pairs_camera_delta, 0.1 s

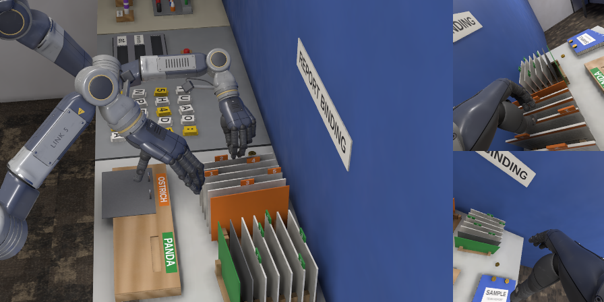R -112 53 1332, 0 81 58, 99 7 -10, 96, tips 15 -12 123, 21 106 124, 4 106 125, -13 107 122, -28 104 102. L 20 1 1816, 4 91 41, -43 -35 83, 12, tips 15 -33 125, 24 -60 126, 7 -60 125, -10 -40 66, -21 -39 60. Base. Camera 2135, 0 -81 -58

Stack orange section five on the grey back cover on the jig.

R: position x=+0 y=+0 z=+0 | L: position x=+36 y=+14 z=-8 rotation rx=+7.0 ry=+10.6 rz=-2.8 grip=+1 thumb thumb_x=+0 thumb_y=+0 thumb_z=+0 index index_x=+0 index_y=+0 index_z=+0 middle middle_x=+0 middle_y=+0 middle_z=+1 ring ring_x=+0 ring_y=+0 ring_z=-1 little little_x=+0 little_y=+0 little_z=+0 | base forward=+0 left=+0 turn_left=+0.0
